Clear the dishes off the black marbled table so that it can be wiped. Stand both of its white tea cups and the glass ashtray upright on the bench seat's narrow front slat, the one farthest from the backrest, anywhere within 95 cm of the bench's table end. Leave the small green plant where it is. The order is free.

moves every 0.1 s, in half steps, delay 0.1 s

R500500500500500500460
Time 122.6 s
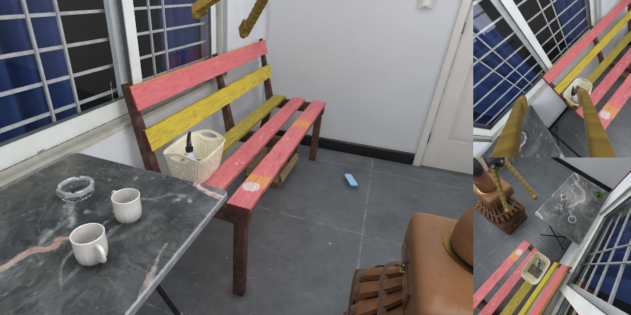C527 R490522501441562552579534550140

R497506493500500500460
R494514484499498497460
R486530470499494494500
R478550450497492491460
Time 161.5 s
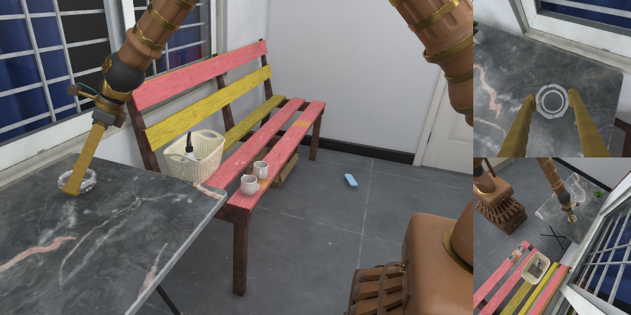C527 R398612440451586490479500598091

R543464544501504498500
R532478532501504498500
R518492516
hold
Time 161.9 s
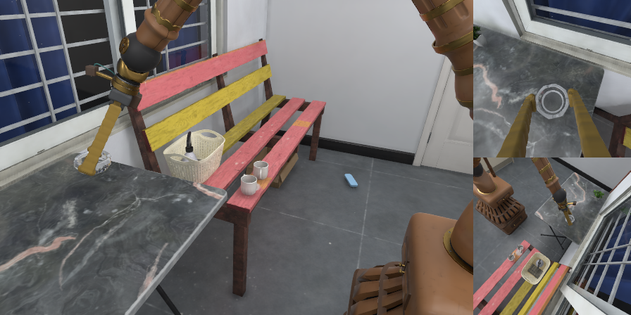C527 R406605448451587491482500598091

hold
R500498500
hold
R506496506
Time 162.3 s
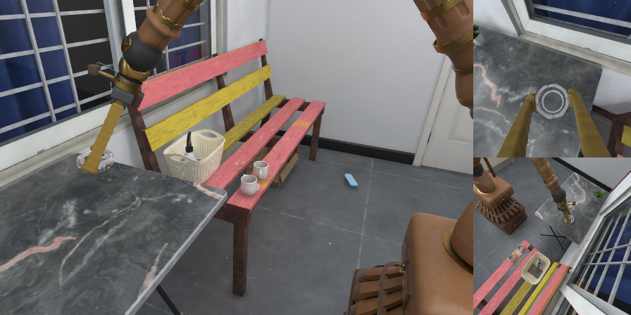C527 R406605448451587491482500598091

R515492517500502500500
R530488534
R550486551500506500500
R565488566498508499500
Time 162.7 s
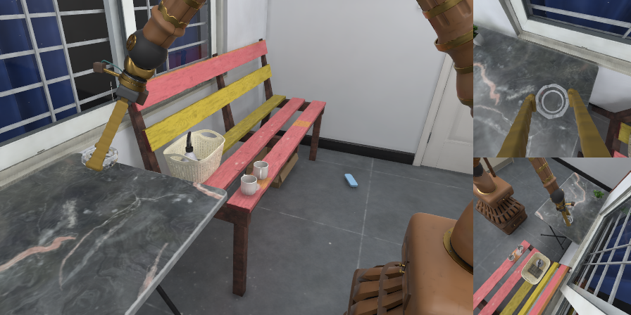C527 R411604453451587492483500599091

R571490574500508500500
R574494577501508498500
R575498579501510498500
R575500579501510498500
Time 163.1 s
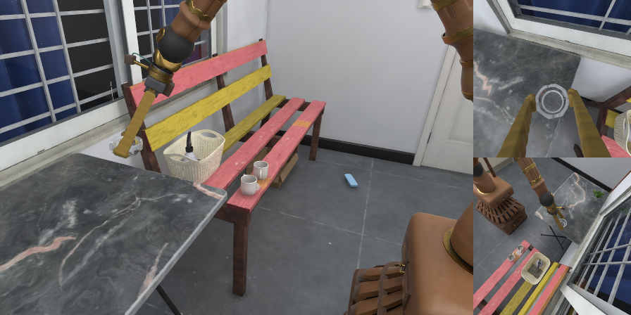C527 R426602470450586494489500599091

R576502578501510498500
R573506578502512497500
R573508578502512497500
R574510577501512498500
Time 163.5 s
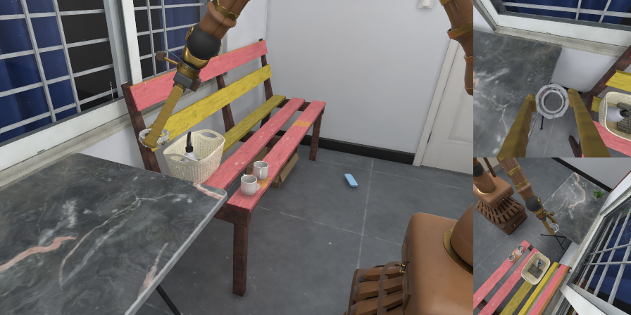C527 R442603487449586498497500600091

R573512578501512498500
R573514578501514498500
R574516577501514498500
R574516577501512498500
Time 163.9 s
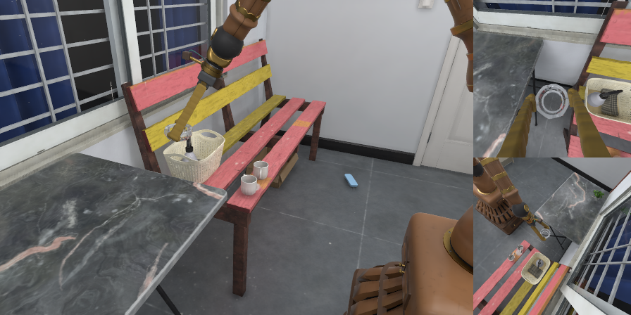C527 R458606505449586503507501600091

R574518577501512498500
R573520576501514498500
R573522576502514497500
R572524577502514497500
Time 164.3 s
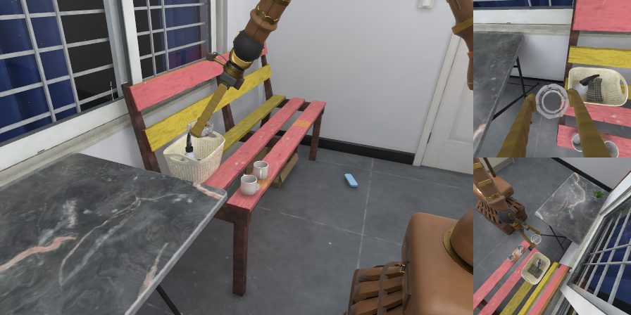C527 R475610522450586507516501599091

R572524577501514498500
R573526576501514498500
R571526574501514498500
R571530574501514498500
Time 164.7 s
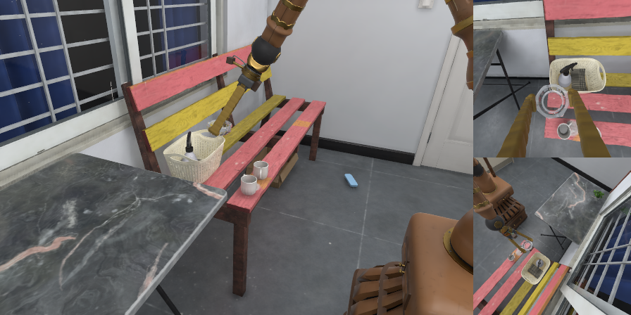C527 R490616539451586512526501597091

R571532574501512498500
R569534573501512498500
R569536573501514498500
R568540572503514499500
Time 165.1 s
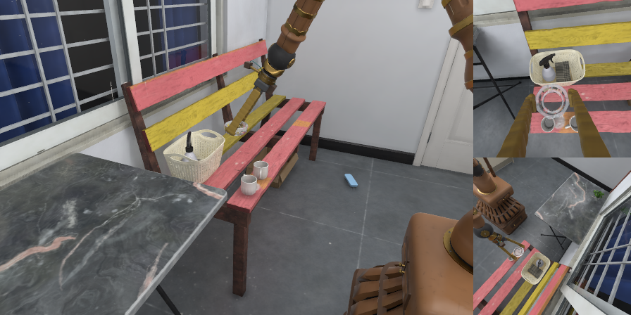C527 R506623555453587516534501594091

R566540571503512499500
R567544570501512498500
R567548570501512498500
R564552567501510498500
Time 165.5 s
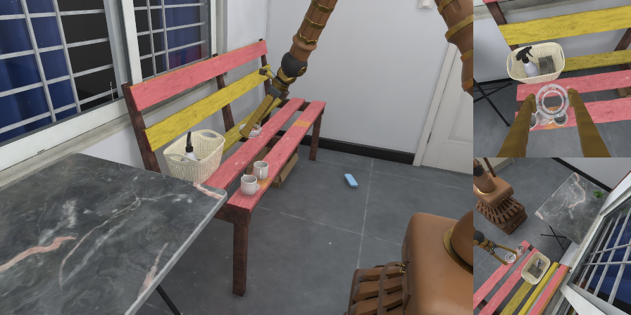C527 R521633571454587520542501591091

R561556564501510498500
R558562561503510499500
R555568559503510499500
R549576553501510498500
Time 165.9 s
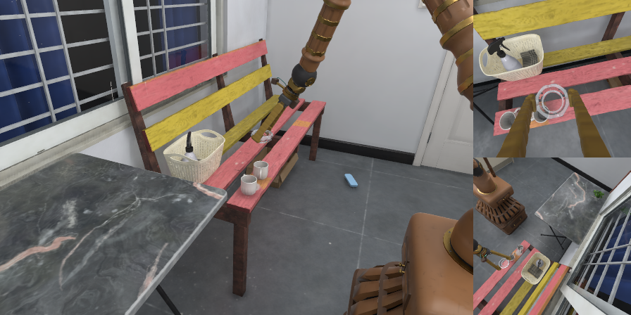C527 R534647585456587524549501587091

R541580543501508498500
R530582534503506499500
R520580525503506499500
R512574515
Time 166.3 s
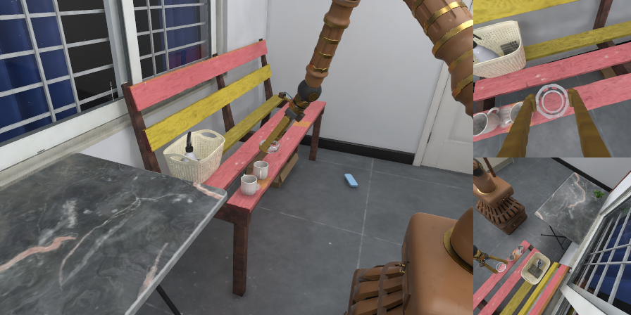C527 R542665594457587526553501585091

R507564507
R503552502500502500500
R502540501
R500530500
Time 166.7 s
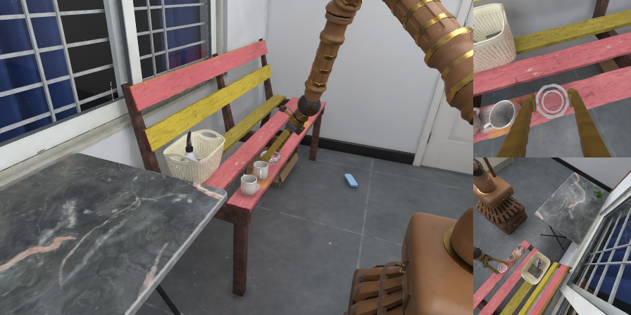C527 R544678595458587527554500584091

R500518500
R500508500
hold
hold
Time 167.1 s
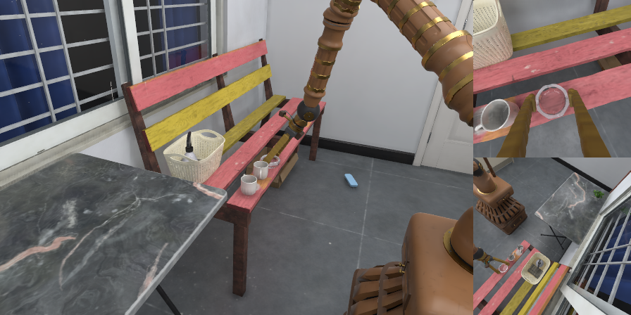C527 R544682595458587527555500584091

R500504500500500500523
hold
hold
hold
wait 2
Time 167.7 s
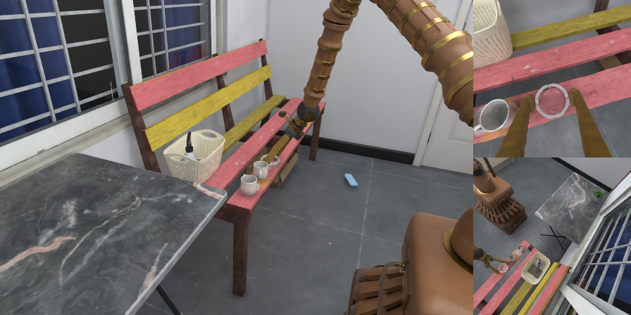C527 R544682596458587527555500584111

hold
hold
R502494497
R507484493
R515464491
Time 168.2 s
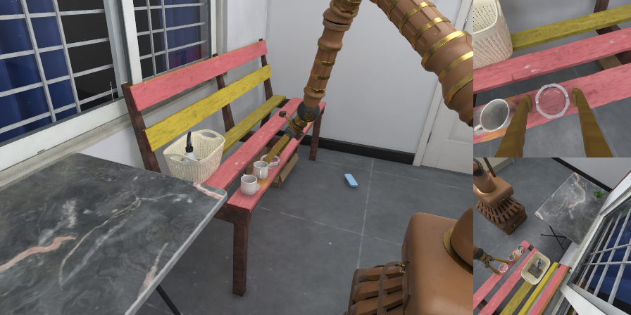C527 R544681595458587527555500584114

R524442485
R530426479
R533416478
R530412479
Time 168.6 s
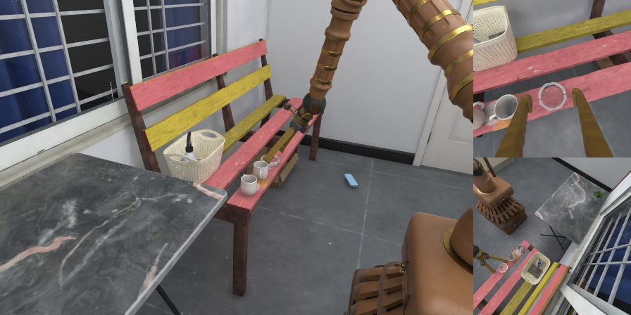C527 R550668591458586528555500584114

R527410480
R525418483
R521430485
R514448490
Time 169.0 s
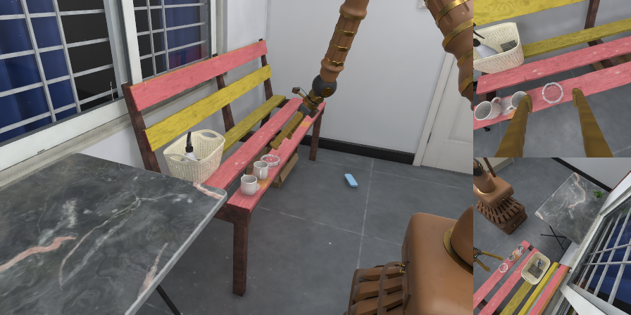C527 R555649588458586528555500584114

R508466495
R505484496
R501492498
hold
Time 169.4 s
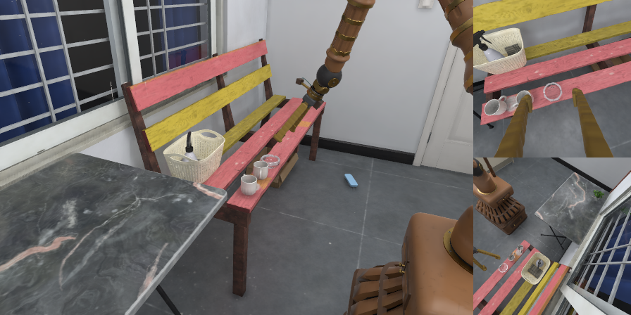C527 R557643587458587527555500584114

hold
hold
hold
hold
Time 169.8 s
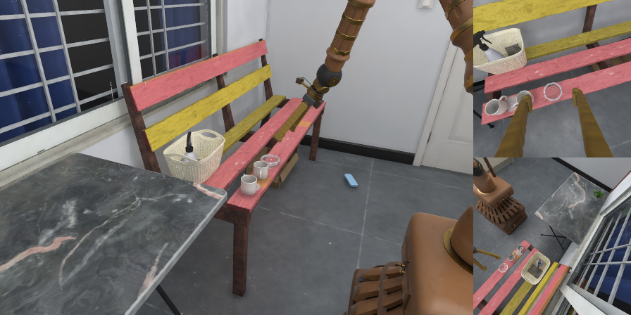C527 R557643587458587527555500584114

hold
hold
hold
hold
